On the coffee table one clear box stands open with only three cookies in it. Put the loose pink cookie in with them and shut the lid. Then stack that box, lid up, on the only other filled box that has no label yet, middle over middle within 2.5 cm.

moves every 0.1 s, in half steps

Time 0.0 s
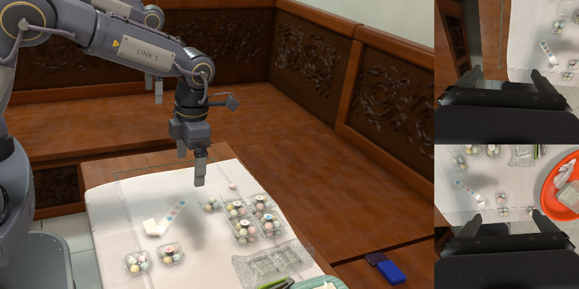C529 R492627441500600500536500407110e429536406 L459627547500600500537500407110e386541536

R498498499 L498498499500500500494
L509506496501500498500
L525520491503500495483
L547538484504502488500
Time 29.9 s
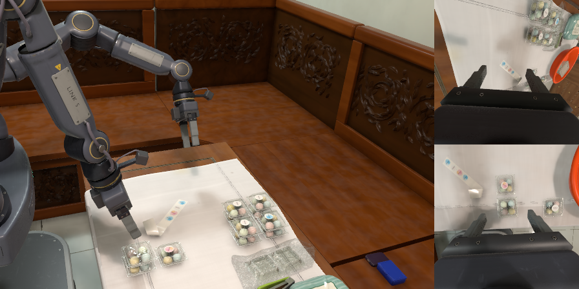C529 R459661436531594514539500408090e418531421 L489660529520585450531447421086e405582557

hold
hold
hold
hold
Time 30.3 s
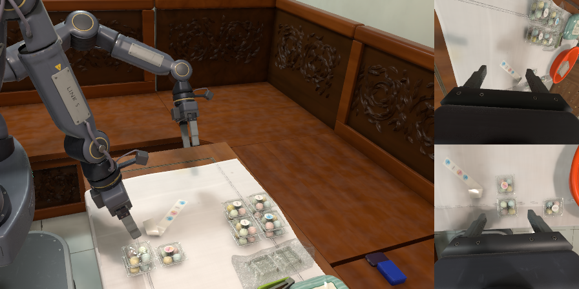C529 R459661436531594514539500408090e418531421 L489660529520585450531447421086e405582557

hold
hold
hold
hold
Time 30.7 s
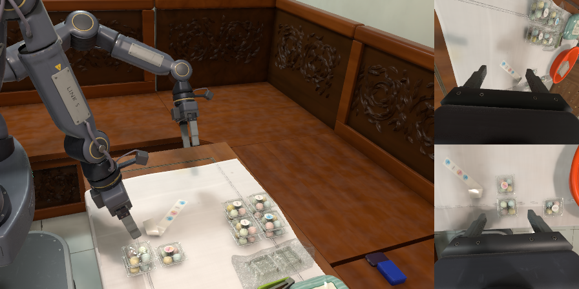C529 R459661436531594514539500408090e418531421 L489660529520585450531447421086e405582557

hold
hold
hold
hold
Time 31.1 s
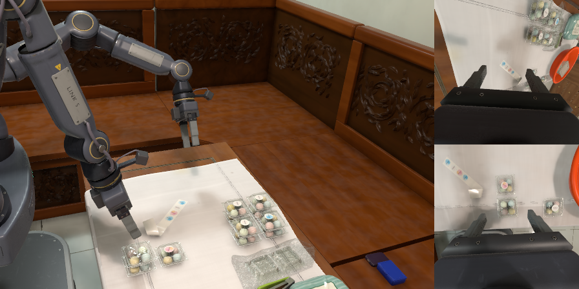C529 R459661436531594514539500408090e418531421 L489660529520585450531447421086e405582557

hold
hold
hold
hold
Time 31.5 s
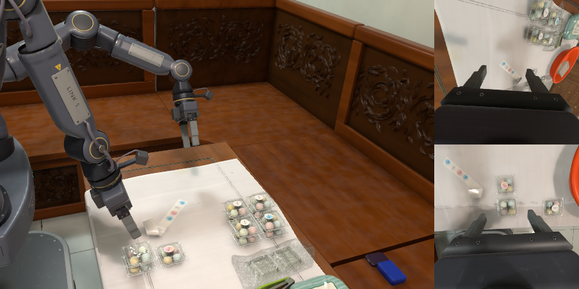C529 R459661436531594514539500408090e418531421 L489660529520585450531447421086e405582557

hold
hold
hold
hold
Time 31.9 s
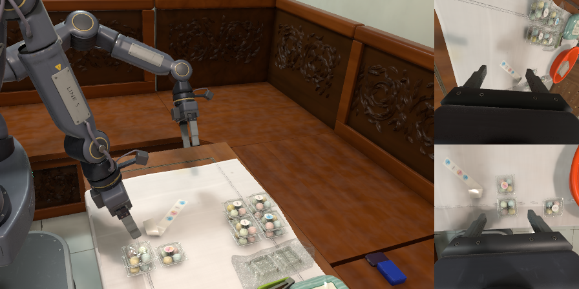C529 R459661436531594514539500408090e418531421 L489660529520585450531447421086e405582557

done
